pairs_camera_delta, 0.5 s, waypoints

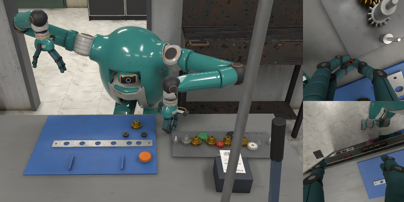R -481 -160 1463, 0 83 56, 97 14 -21, 126, tips 0 -75 146, 12 74 147, -12 74 147. L 78 128 1381, 0 82 57, -49 49 -72, 0, tips 0 7 145, 12 -15 147, -12 -4 146. Base. Camera 902, 0 -83 -56

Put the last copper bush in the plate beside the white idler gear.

R: position x=-1 y=+0 z=+0 rotation rx=+0.2 ry=+0.1 rz=-0.1 index index_x=+0 index_y=+0 index_z=+0 middle middle_x=+0 middle_y=+0 middle_z=+0 | L: position x=+24 y=-47 z=-40 rotation rx=+0.0 ry=-0.4 rz=-0.3 grip=+1 thumb thumb_x=+0 thumb_y=+0 thumb_z=+1 index index_x=+0 index_y=+2 index_z=-1 middle middle_x=+0 middle_y=+1 middle_z=+0 | base forward=+0 left=+0 turn_left=+0.0
